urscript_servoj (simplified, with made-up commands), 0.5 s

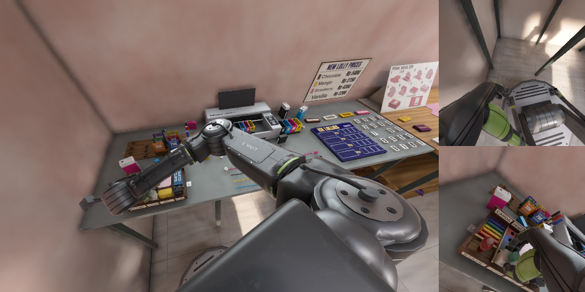R joints 74 2 -100 93 41 -98 116, 442 54 871, -1 -1 -100, 93 -36 -1, 20, tips 15 29 124, 24 64 125, 6 65 125, -10 43 56, -22 42 51. L joints -44 12 5 107 42 -55 7, 110 188 631, -40 -54 -74, -85 -8 52, 96, tips 15 12 123, 21 -106 124, 4 -106 125, -13 -107 122, -28 -104 102. Torso joints 452. Base. Head -33 48. Camera 87 -41 1419, 57 -36 -74, -54 -84 0
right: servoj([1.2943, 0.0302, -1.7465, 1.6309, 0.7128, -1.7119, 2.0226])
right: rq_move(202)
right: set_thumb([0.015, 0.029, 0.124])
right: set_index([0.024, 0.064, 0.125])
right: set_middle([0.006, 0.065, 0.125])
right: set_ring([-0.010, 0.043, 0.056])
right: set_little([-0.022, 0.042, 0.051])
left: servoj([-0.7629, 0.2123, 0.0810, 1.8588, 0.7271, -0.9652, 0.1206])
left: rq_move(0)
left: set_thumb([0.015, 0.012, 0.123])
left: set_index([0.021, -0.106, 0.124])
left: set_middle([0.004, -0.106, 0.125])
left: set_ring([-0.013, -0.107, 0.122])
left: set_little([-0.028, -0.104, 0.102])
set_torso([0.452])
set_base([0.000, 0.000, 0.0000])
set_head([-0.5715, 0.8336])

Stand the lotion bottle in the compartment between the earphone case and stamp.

right: servoj([1.3097, 0.0335, -1.7254, 1.6468, 0.7278, -1.7334, 2.0136])
right: rq_move(176)
right: set_thumb([0.015, 0.025, 0.124])
right: set_index([0.024, 0.068, 0.126])
right: set_middle([0.006, 0.069, 0.125])
right: set_ring([-0.010, 0.043, 0.055])
right: set_little([-0.021, 0.041, 0.051])
